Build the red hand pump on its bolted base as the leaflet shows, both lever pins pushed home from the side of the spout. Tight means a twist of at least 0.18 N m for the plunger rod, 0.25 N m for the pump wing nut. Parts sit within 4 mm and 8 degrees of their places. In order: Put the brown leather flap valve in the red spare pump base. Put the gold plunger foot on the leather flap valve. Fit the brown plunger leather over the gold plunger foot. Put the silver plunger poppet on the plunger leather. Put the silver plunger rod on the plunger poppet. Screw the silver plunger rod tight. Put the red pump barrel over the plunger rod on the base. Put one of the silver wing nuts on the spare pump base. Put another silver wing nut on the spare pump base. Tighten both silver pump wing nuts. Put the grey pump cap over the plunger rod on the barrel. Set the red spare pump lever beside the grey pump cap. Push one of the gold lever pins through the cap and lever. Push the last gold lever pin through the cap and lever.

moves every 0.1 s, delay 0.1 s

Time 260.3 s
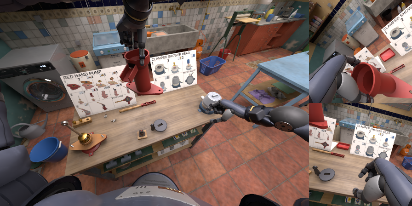C550 R563600316456590505483487598017t515524624i515570625m506543575r490540566l479539559e637549228 L481544346490599496541501409085t517503625i525402626m507402625r490457556l478458551e419500301 E505550

R498499499 L497494498 B500500560
L498494498 B500500568
B500500573
R499499498 B500500577
L500494497 B500500578
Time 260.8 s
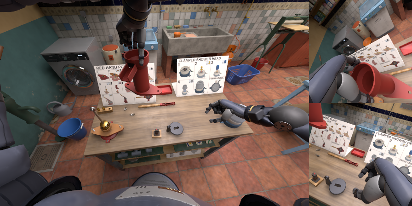C550 R563600317456590505483487598017t515524624i515570625m506543575r490540566l479539559e638549224 L481544346490599496541501409085t517502625i525402626m507402625r490457556l478458551e421500303 E505550

B500500578
R500499498 B500500576
B500500573
B500500567
B500500558
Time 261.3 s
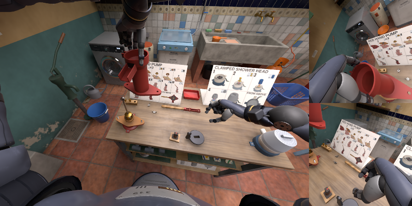C550 R563600317456590505483487598017t515524624i515570625m506543575r490540566l479539559e638549224 L481544346490599496541501409085t517502625i525402626m507402625r490457556l478458551e421500302 E505550

B500500549
B500500539
R502499497 L502494498 B500500527
B500500515
L503494498
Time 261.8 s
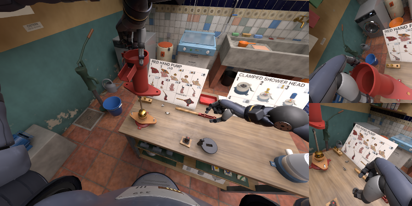C550 R563600316456590505483487598017t515524624i515570625m506543575r490540566l479539559e638549227 L481544346491599496541501409085t516502625i525402626m507402625r490457556l478458551e419500301 E505550

R502500498
hold
hold
hold
hold
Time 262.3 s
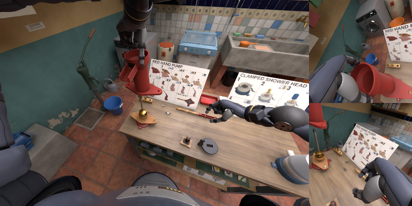C550 R563600316456590505483487598017t515524624i515570625m506543575r490540566l479539559e638549227 L481544346490599496541501409085t516502625i525402626m507402625r490457556l478458551e419500301 E505550

R497502502
R494506506500499500500 L500495498e500495496
R488513514501497499500 L500496498e501492494
R483519521501496499500 L500497498e501492494
R478524526501495498500 L499498497e500496496
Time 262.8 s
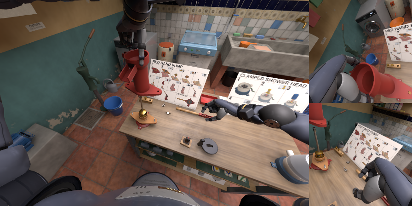C550 R558606323456590504479486597017t515524624i515570625m506543575r490540566l479539559e637557237 L481545346490599496541501409085t516503625i525402626m507402625r490457556l478458551e419499299 E505550

R475527529501495498500 L498498498e499499498
R473528531501495498500 L497498498500499500500e498500499
R474527531501495498500 L497499497e498500499
R477524528501495498500 L497500496e497500499
R481521523501496499500 L497500496e497500499
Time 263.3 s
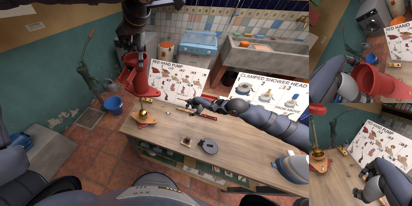C550 R546619338459591500470486594017t515524624i515570625m506543575r490540566l479539559e631572255 L480547345490599496542501409085t516502625i525402626m507402625r490457556l478458551e418499299 E505550

R486515516501498499500 L498499497500499500500e498500500
R492509508501499499500 L498498497e498500500
R497503503 L499497497e498500499
R500500500501500500500 L499496496e499500499
L500496497e499499499
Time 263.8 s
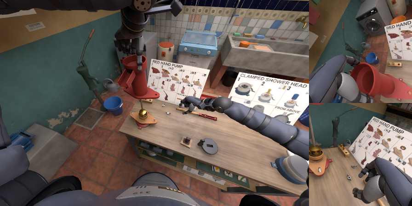C550 R541626344460592499466486593017t515524624i515570625m506543575r490540566l479539559e625579265 L479549345490599496543501410085t516502625i525402626m507402625r490457556l478458551e417500299 E505550

R500498498 Le500499499
L500495498
hold
hold
hold
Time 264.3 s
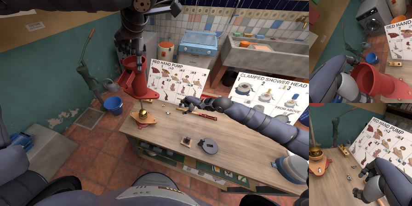C550 R540625344460592500467486593017t515524624i515570625m506543575r490540566l479539559e625579265 L479549345490599496543501410085t516502625i525402626m507402625r490457556l478458551e417500299 E505550

hold
hold
R500498497
hold
hold
hold
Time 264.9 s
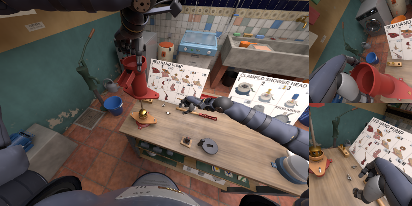C550 R540625344460592500467486593017t515524624i515570625m506543575r490540566l479539559e625579265 L478549345490599496543501410085t516502625i525402626m507402625r490457556l478458551e417500299 E505550

L500495498
L500498498
L500502498500500501500
L500506498
L500513499500500501500e502503504
L500520499e502506506
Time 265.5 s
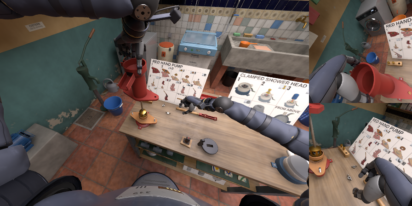C550 R540625344460592500467486593017t515524624i515570625m506543575r490540566l479539559e625579265 L478553345489599496543501410085t516503625i525402626m507402625r490457556l478458551e417501300 E505550

L501526498e502509508
L500531498e503512509
L500535498500499500500i497521501m500521498e503513510
L500538498e505515511
L501537498e505516512
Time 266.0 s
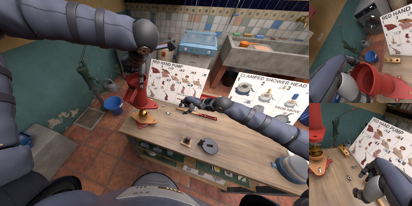C550 R540625344460592500467486593017t515524624i515570625m506543575r490540566l479539559e625579265 L478573345489599496543502410085t516503625i524402626m507402625r490457556l478458551e417507305 E505550

L501535498e505516511
L500531498e505514509
L500527498e505513508
L500518498e504510506
L500512498e504507504
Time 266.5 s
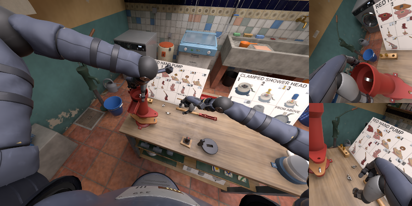C550 R540625344460592500467486593017t515524624i515570625m506543575r490540566l479539559e625579265 L478593345488599496544501410085t516502625i524402625m507402625r490457556l478458551e420516311 E505550

L500505498e502505502
L501500498e502500500
hold
hold
hold
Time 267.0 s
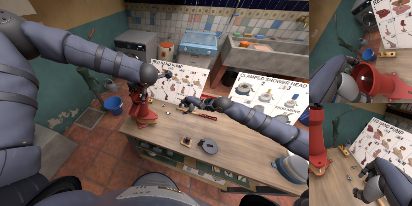C550 R540625344460592500467486593017t515524624i515570625m506543575r490540566l479539559e625579265 L478597345489599496544502410085t516502625i524402625m507402625r490457556l478458551e421518312 E505550

L499494499
L499494499500501500500
L499495499
hold
L499495498
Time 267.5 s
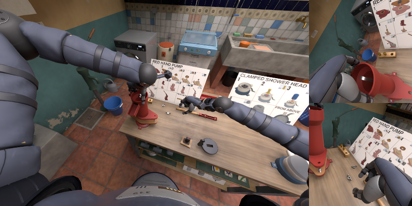C550 R540625344460592500467486593017t515524624i515570625m506543575r490540566l479539559e625579265 L478597345488599496543502410085t516502625i524402625m507402625r490457556l478458551e420518312 E505550

hold
L500494499
L500494499
hold
hold
L501495498
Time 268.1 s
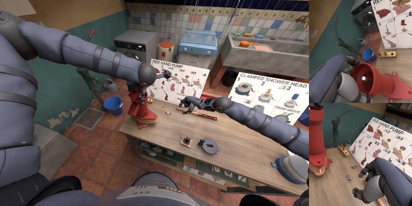C550 R540625344460592500467486593017t515524624i515570625m506543575r490540566l479539559e625579265 L477597345489599496543501410085t516502625i524402625m507402625r490457556l478458551e420519312 E505550

hold
L501497499
L501498499
L501499498
L501500498
